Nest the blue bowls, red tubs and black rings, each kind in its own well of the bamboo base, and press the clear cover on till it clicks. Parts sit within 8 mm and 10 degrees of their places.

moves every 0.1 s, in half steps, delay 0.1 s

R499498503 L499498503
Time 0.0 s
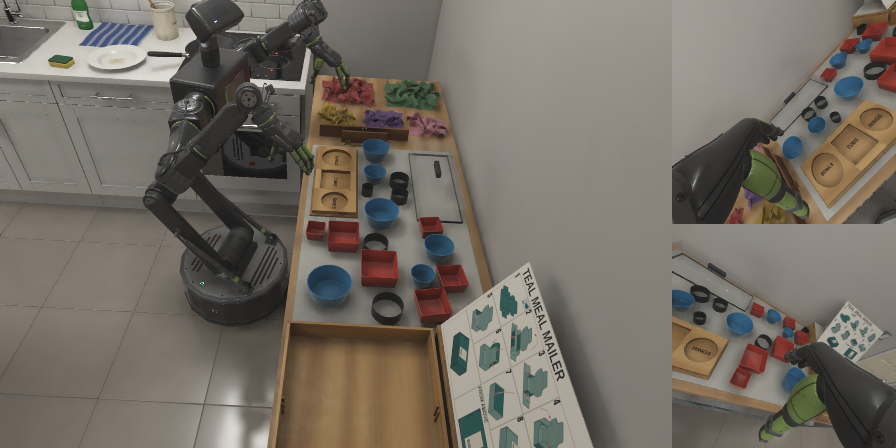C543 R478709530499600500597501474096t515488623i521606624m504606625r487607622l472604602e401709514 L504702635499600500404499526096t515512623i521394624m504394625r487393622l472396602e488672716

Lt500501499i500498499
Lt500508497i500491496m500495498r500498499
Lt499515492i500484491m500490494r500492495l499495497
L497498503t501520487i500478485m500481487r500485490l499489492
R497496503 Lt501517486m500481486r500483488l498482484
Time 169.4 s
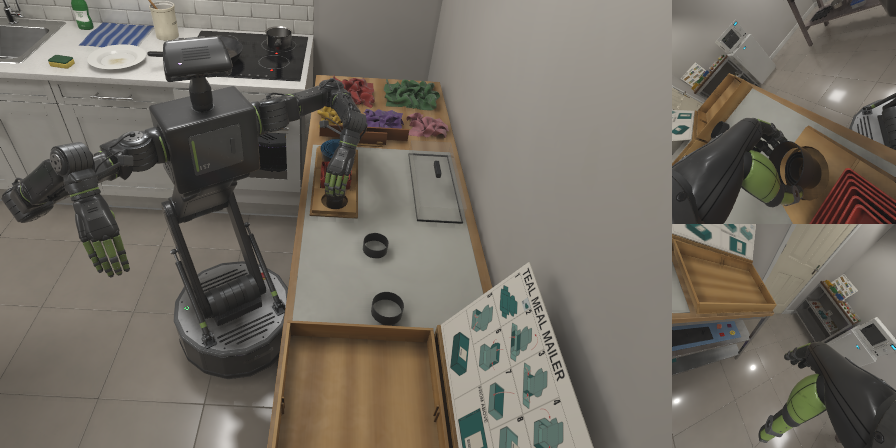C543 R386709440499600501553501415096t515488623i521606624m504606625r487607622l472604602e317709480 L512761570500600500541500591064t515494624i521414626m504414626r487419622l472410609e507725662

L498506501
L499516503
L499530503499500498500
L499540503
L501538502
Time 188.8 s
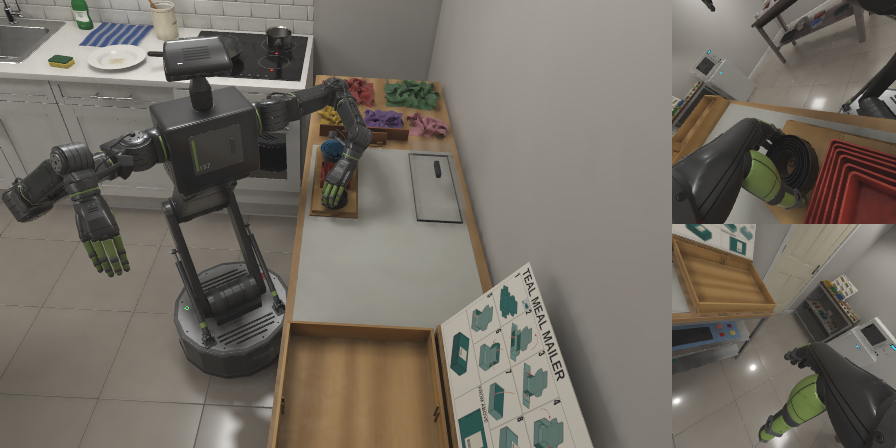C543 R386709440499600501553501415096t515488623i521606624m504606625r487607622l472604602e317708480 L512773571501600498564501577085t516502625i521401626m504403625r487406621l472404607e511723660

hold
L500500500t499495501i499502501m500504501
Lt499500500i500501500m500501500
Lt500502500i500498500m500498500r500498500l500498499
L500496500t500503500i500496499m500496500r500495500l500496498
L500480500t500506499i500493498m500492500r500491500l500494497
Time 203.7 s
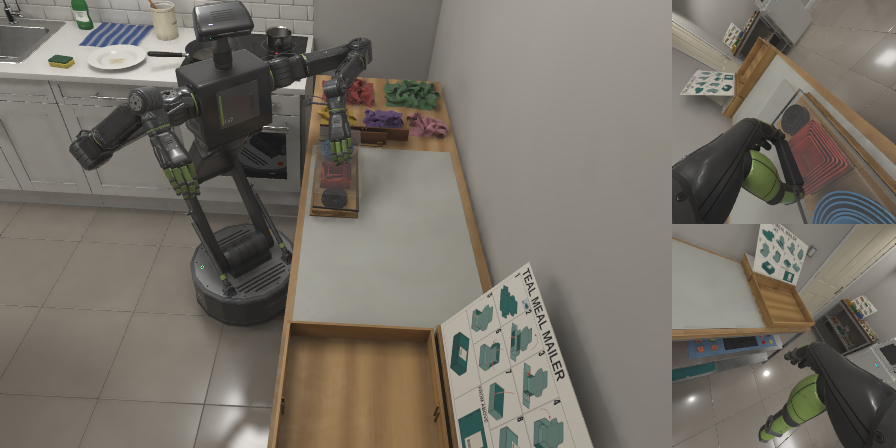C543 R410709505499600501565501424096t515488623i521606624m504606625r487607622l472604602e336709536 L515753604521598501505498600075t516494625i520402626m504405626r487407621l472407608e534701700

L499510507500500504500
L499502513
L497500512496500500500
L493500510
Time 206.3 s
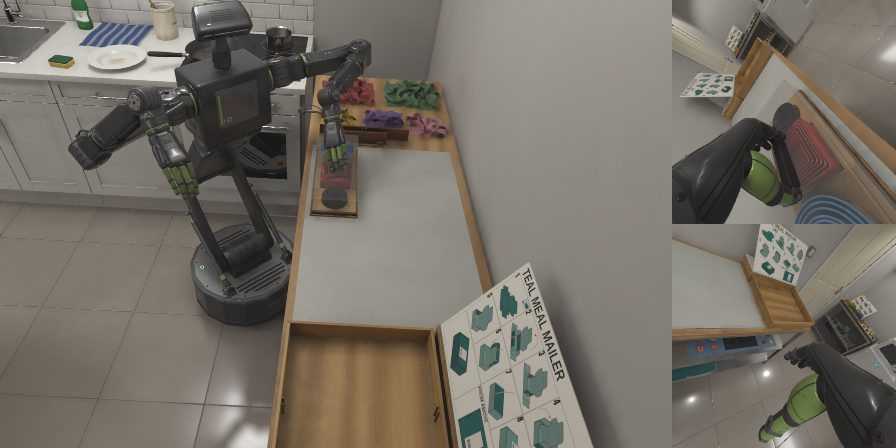C543 R409709506500600501565501424096t515488623i521606624m504606625r487607622l472604602e337709536 L512761605525597498505501600075t512495625i521403627m503405625r487407621l472407608e534703699

L505540507
L506500499500500500500
hold
L505502498t504479499i499508501m501511500r500501500l500501500
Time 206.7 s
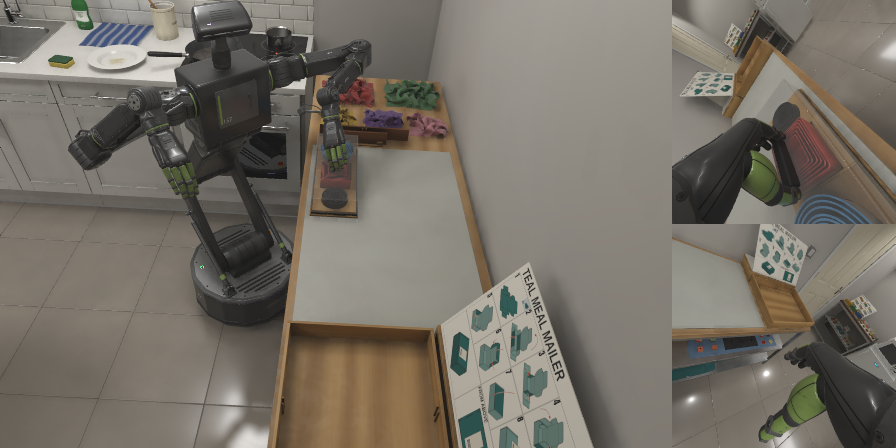C543 R409709506499600501565501424096t515488623i521606624m504606625r487607622l472604602e337709536 L512761605526597499504500600075t513494625i522404627m504405625r487407621l472407608e535703698

hold
hold
Lt501477499i498505501m500509500l499497499
L504504500t501479499i498504501m500508500
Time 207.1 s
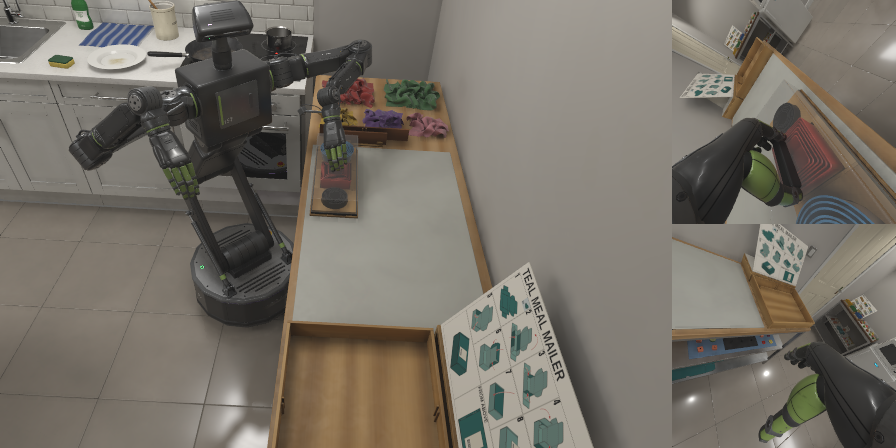C543 R409709506499600501565501424096t515488623i521606624m504606625r487607622l472604602e337709536 L512761605526597498505500600075t513495625i522405627m504406625r488408621l473411609e535703698

L503506501t501490500i499501500m500503500l500499500
Lt500501500i500499500m500499500r500499500l501501500
Lt500503500i500497499m500498500r500497500l501500500
L504504500t500504500i500495498m500495500r500495500l500497499
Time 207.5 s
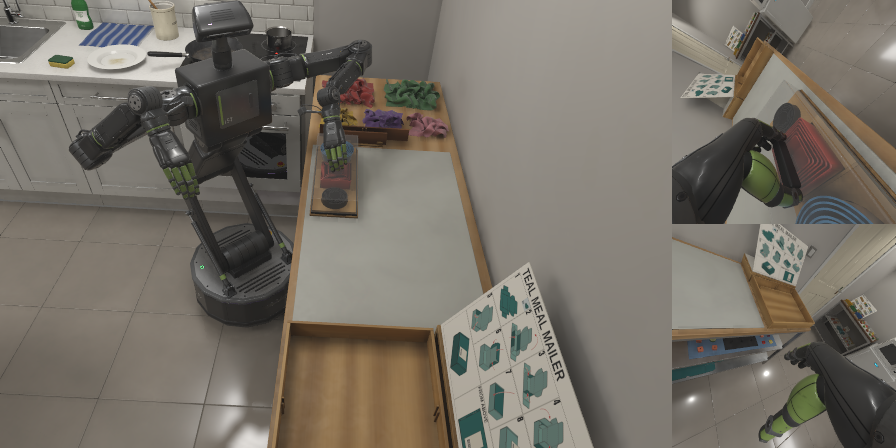C543 R409709506499600501565501424096t515488623i521606624m504606625r487607622l472604602e337709536 L512761605526597498505501600077t512497624i522405627m504405625r487407621l473410609e535703698

L503496503t501512499i500487495m500491500r500489500l499488495
L503484503t502513499i500480492m500493500
L503460503t502508499i499477489
L499436503i499489495
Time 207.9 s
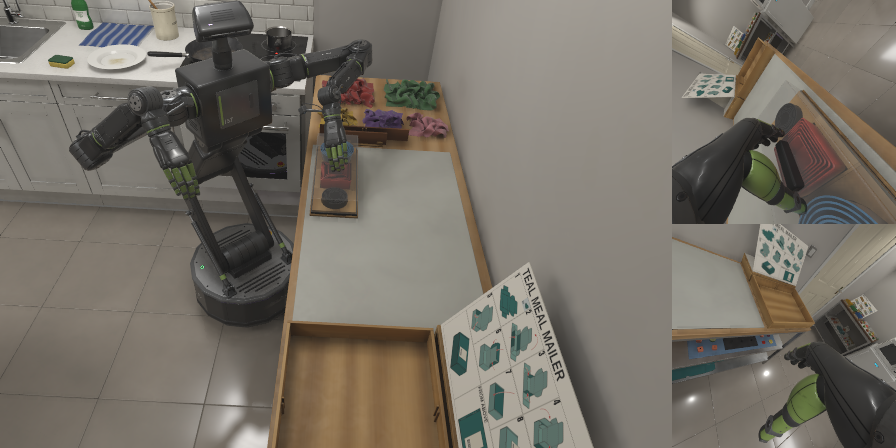C543 R410709505499600501565501424096t515488623i521606624m504606625r487607622l472604602e337709536 L513759605525597498505501600096t513510623i522393624m504396625r487397622l472399604e534703699

L486422504i500501500l500499499
L469422505i500508504e494458492
L465442505i500507503e496464486
L467466504t501500500i500503501
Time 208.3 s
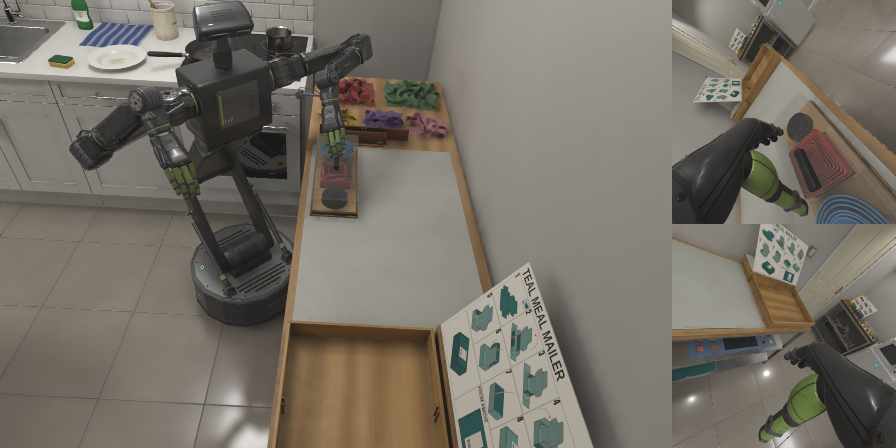C543 R410709506499600501565501424096t515488623i521606624m504606625r487607622l472604602e337709536 L509743605526597498505501600096t514510623i521394624m504396625r487396622l473400605e533697699

L479484503
hold
L499498503
hold
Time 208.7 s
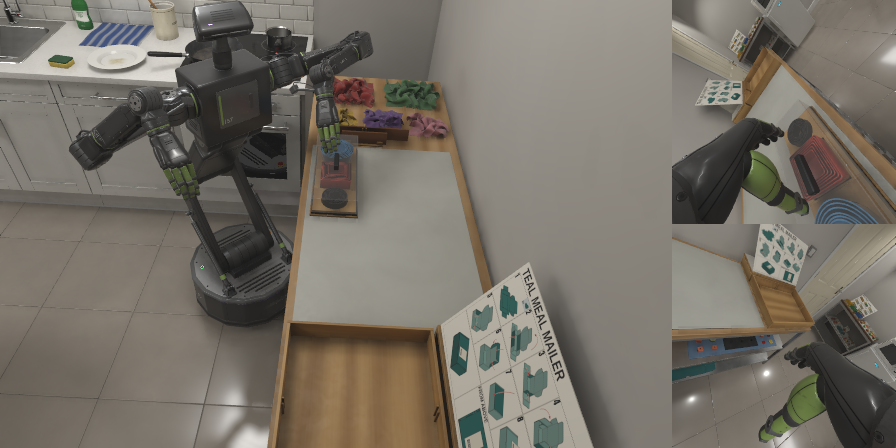C543 R410709505499600501565501424096t515488623i521606624m504606625r487607622l472604602e337709536 L506740605526597498505501600096t515510623i521396625m504396625r487396622l473401605e533694697

hold
R499498503
hold
hold
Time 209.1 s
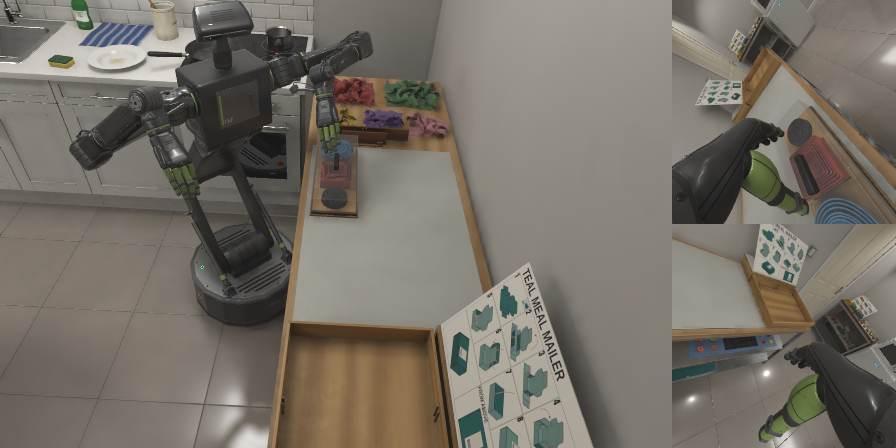C543 R410709505499600501565501424096t515488623i521606624m504606625r487607622l472604602e337709536 L506740605525597498505501600096t515510623i521396625m504396625r487396622l473401605e533694697

hold
hold
hold
hold
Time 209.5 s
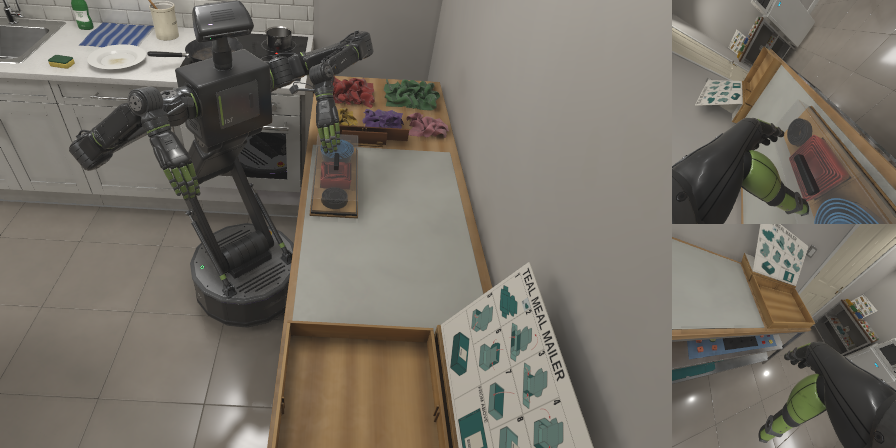C543 R410709505499600501565501424096t515488623i521606624m504606625r487607622l472604602e337709536 L506740605525597498505501600096t515510623i521396625m504396625r487396622l473401605e533694697

done
